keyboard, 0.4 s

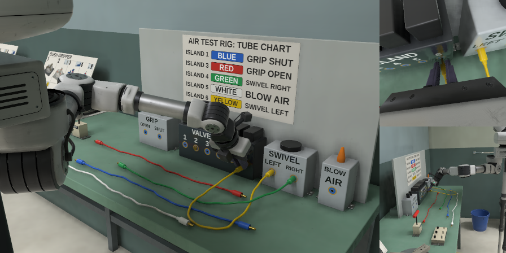R 149 463 1004, 38 79 47, 76 1 -65, 15. Base. Camera 521, 0 33 95, 100 1 0

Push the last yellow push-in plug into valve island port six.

> a4 s5 x14
